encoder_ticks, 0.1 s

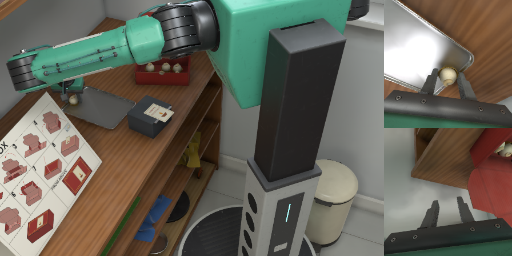R joints 71 32 -108 111 11 -69 100, 601 -82 976, 75 10 -65, -10 99 4, 38. L joints 47 67 -82 84 76 -42 -4, 554 506 846, 25 -10 -96, 39 92 1, 41. Torso joints 805. Base. Camera -883 567 1999, 68 -25 -69, -35 -94 -1
2852,2415,820,3306,2168,1267,3190,38,2588,2813,1120,3004,2915,1569,2008,41,805,0,0,2048

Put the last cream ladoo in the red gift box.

2853,2415,820,3306,2169,1267,3190,38,2586,2812,1119,3004,2916,1570,2007,40,805,0,0,2048
